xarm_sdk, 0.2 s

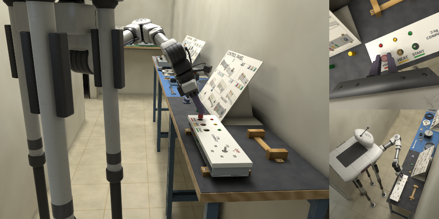R 323 -410 98, 9 -45 -89, -98 -19 0, 17. Base. Camera -611 -528 405, 91 25 -32, 27 -96 3
arm.set_servo_cartesian([322.6, -410.5, 98.0, -179.9, -27.5, -78.8])
arm.set_gripper_position(135)
base.move(0.0, 0.0, 0.0)

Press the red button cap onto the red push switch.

arm.set_servo_cartesian([321.9, -409.5, 93.4, -179.9, -27.9, -78.6])
arm.set_gripper_position(0)
base.move(0.0, -0.1, 0.0)
